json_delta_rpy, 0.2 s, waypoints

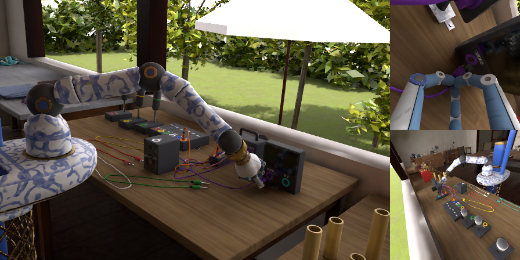R 626 -435 798, 69 -1 -72, 33 -89 33, 1, tips 0 -10 133, 5 3 130, -8 6 133. Base. Camera -421 -1157 1376, 67 68 -31, 72 -69 5

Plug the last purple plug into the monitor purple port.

{"arm": {"position": {"x": 3.8, "y": 1.6, "z": -2.0}, "rotation": {"roll": -0.3, "pitch": -0.2, "yaw": 0.1}, "grip": 0.00, "thumb": {"thumb_x": 0.0, "thumb_y": 7.0, "thumb_z": -5.0}, "index": {"index_x": -7.0, "index_y": -4.0, "index_z": -5.0}, "middle": {"middle_x": 10.0, "middle_y": -7.0, "middle_z": -8.0}}, "base": {"forward": 0.0, "left": 0.2, "turn_left": 0.0}}
